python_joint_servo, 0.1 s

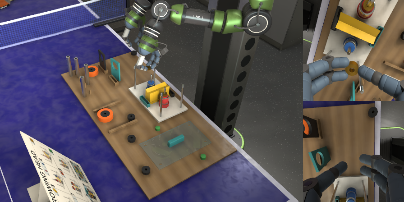R joints -32 -24 120 -26 -65 -147, 343 -123 162, 1 -11 -99, -100 -3 0, 21, tips 0 -19 145, 12 19 146, -12 18 146. L joints -40 -12 107 -35 -75 -118, 377 47 137, 0 0 -100, 95 31 0, 13, tips 0 15 128, 12 -15 130, -12 -15 130. Torso joints 759. Base. Camera 948 938 901, -42 -62 -66, -84 54 2
right.servo_j([-0.562, -0.421, 2.102, -0.458, -1.131, -2.572])
right.gripper.move(0.021)
right.move_thumb(0.000, -0.019, 0.145)
right.move_index(0.012, 0.019, 0.146)
right.move_middle(-0.012, 0.018, 0.146)
left.servo_j([-0.707, -0.213, 1.873, -0.607, -1.303, -2.060])
left.gripper.move(0.013)
left.move_thumb(0.000, 0.015, 0.128)
left.move_index(0.012, -0.015, 0.130)
left.move_middle(-0.012, -0.015, 0.130)
torso.move(0.759)
base.move(0.000, 0.000, 0.000)

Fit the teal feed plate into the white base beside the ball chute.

right.servo_j([-0.522, -0.256, 1.924, -0.468, -1.097, -2.745])
right.move_thumb(0.000, -0.020, 0.145)
right.move_middle(-0.012, 0.019, 0.146)
left.servo_j([-0.708, -0.252, 1.837, -0.611, -1.224, -2.044])
left.gripper.move(0.010)
left.move_thumb(0.000, 0.013, 0.127)
left.move_index(0.012, -0.013, 0.129)
left.move_middle(-0.012, -0.013, 0.130)
